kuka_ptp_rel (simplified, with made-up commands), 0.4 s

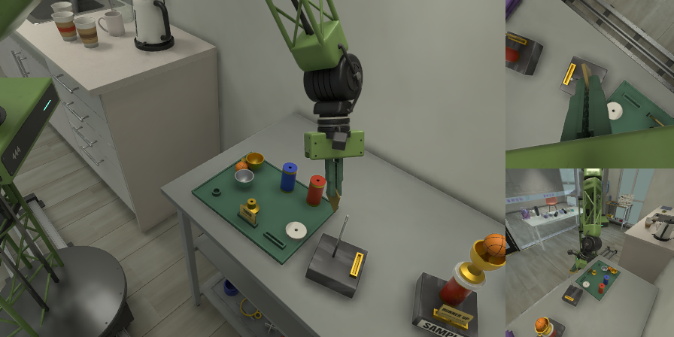R joints 8 48 101 -57 39 -54, 880 -250 251, 3 -54 -84, -100 -6 0, 3. Torso joints 816. Base. Camera 643 -708 766, 10 73 -67, 99 -10 4

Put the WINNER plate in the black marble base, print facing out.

PTP_REL {A1 1.88, A2 8.17, A3 -17.12, A4 12.70, A5 12.24, A6 -1.61}
GRIP(0.0)
